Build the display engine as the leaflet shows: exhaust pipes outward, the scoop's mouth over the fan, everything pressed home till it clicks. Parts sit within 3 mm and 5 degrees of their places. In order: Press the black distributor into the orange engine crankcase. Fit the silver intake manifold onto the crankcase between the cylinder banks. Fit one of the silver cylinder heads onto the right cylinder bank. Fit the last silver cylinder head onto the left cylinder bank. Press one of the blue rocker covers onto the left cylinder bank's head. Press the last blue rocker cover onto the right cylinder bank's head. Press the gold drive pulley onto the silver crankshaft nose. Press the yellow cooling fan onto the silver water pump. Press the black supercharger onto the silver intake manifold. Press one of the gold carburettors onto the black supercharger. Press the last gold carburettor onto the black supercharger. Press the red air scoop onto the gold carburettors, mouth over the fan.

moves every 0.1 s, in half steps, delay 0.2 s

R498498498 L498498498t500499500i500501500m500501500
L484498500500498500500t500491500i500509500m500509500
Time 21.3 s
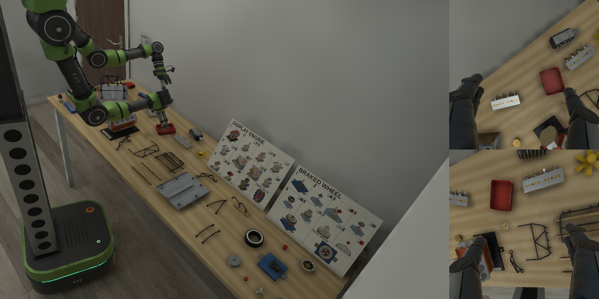C537 R450742619504596528560520422126t500425646i512574647m488574647e392687533 L451729686535593512505511401126t500575645i512426647m488426647e361676644

L464498500500494500500t500488500i500512500m500512500
L432498504500486502500t500489500i500511500m500511500
L402498506498480504500t500489500i500511500m500511500
L376498510498474504500t500489500i500511500m500511500
L356498510496470504500t500489500i500511500m500511500
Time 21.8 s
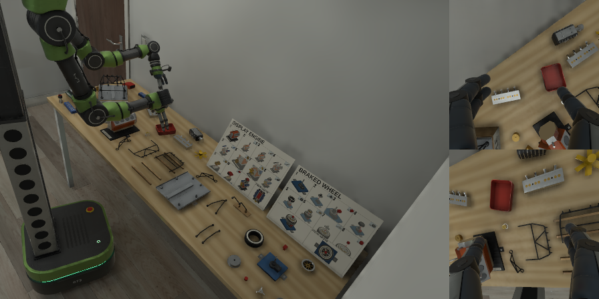C537 R450742619504596528560520422126t500425646i512574647m488574647e392687533 L441729687533593514511511401105t500561646i512440647m488440647e354680641

L346500510496466506500t500489500i500511500m500511500
L342500510496462506500t500489500i500511500m500511500
L342500512496460506500t500489500i500511500m500511500
L342498512496456504500t500489500i500511500m500511500
L342498512496454504500t500489500i500512500m500512500
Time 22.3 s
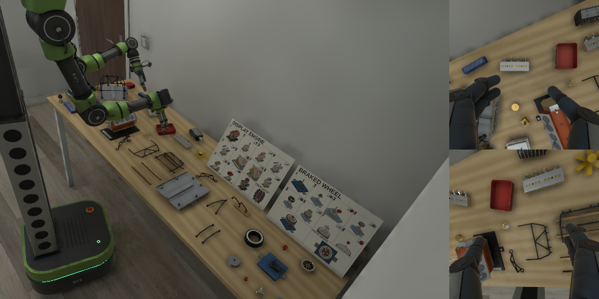C537 R449742619504596528560520422126t500425646i512574647m488574647e392687533 L408729690526595519536509407071t500544646i512457647m488457647e333688629

L342500512498452502500t500489500i500512500m500512500
L342500512498452502500t500491498i500507499m500507499
L342500512498452502500t500497500i500503500m500503500
L342500512498450502500t500492498i500507499m500507499
L342504512500450500500t500483495i500514497m500514497
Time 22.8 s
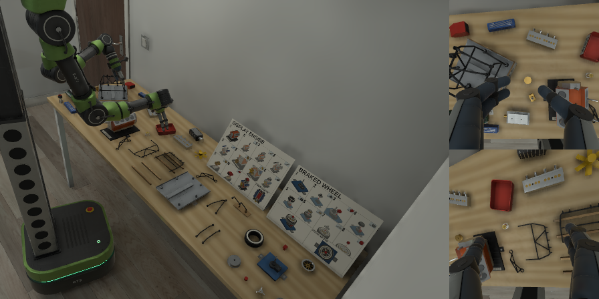C537 R450742619504596528560520422126t500425646i512574647m488574647e392687533 L374729693518595524566507425043t500530645i512470646m488470646e321691613

L342510512500450500500t500494499i500505499m500505499
L342516512500450502500t500506502i500496501m500496501
L344526512498452504500
L346536514496454504500
L348548514492458504500
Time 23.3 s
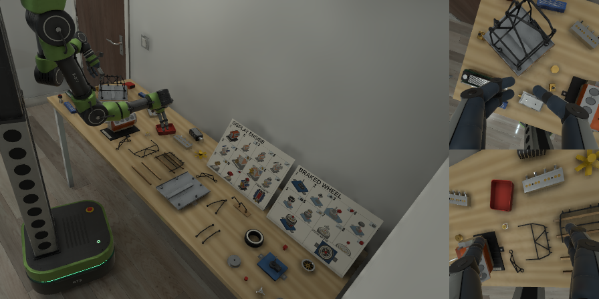C537 R450742619504596528560520422126t500425646i512574647m488574647e392687533 L339731695508596528589506454037t500527645i512474646m488474646e321690603

L352558514488460504500
L354568516486464504500
L356574516484468502500
L360580516484472498500
L362584514482476496500
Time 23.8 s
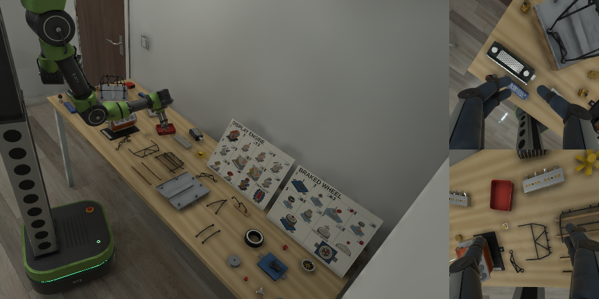C537 R450742619504596528560520422126t500425646i512574647m488574647e392687533 L307744699500598521598504481041t500530646i512472647m488472647e322691610

L382580510484480496500
L412570508490484498500
L448552504494488500500
L474536502
L490522498
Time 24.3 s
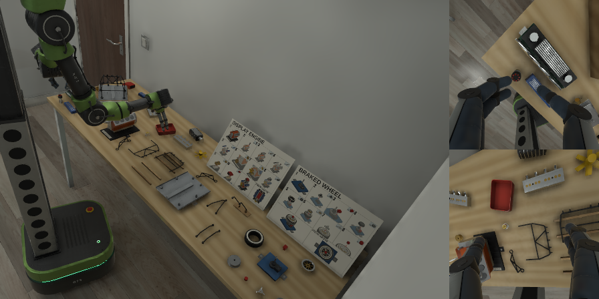C537 R449742619504596528560520422126t500425646i512574647m488574647e392687533 L284761701501599511600499496041t500530646i512472647m488472647e313690625

hold
L498504498
hold
hold
hold
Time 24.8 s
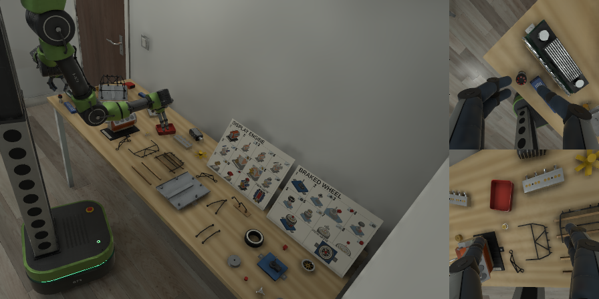C537 R450742619504596528560520422126t500425646i512574647m488574647e393687533 L283764701500599510600500497041t500530646i512472647m488472647e312689626

hold
hold
hold
L500498496
hold
hold
L500498496
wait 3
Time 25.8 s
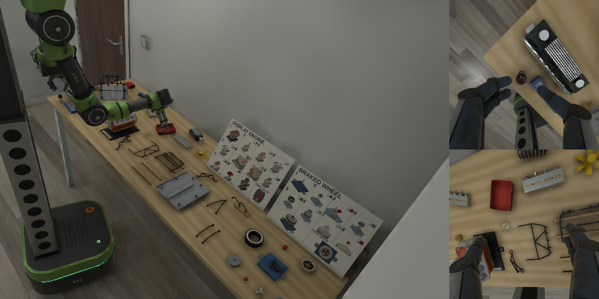C537 R450742619504596528560520422126t500425646i512574647m488574647e392687533 L283764701500599510600500497041t500530646i512472647m488472647e312689625

L496506498
L494516498
L494528498
L494536498
L496538498502500500500
L496538498
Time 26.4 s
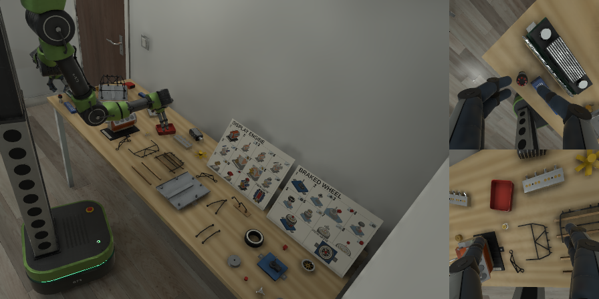C537 R450742619504596528560520422126t500425646i512574647m488574647e393687533 L283767701500599510600500497041t500530646i512472647m488472647e311689627

L498532498
L498526498t500499500i500501500m500501500
L500518496t500495499i500504499m500504499
L500512498t500497500i500502500m500502500
Lt500493498i500505499m500505499
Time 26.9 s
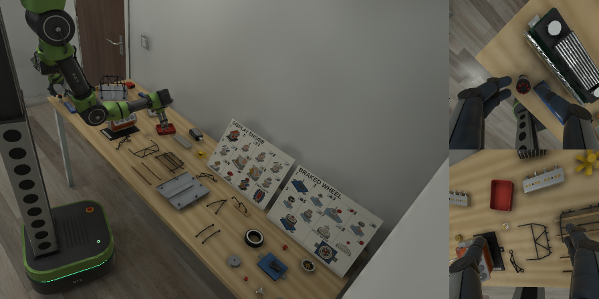C537 R450742619504596528560520422126t500425646i512574647m488574647e393687533 L282775701500599511600500497040t500529646i512472647m488472647e310689629

Lt500501500i500500501m500500501
Li500499500m500499500
Lt500498501i500503500m500503500
Lt500491501i500505500m500505500
hold
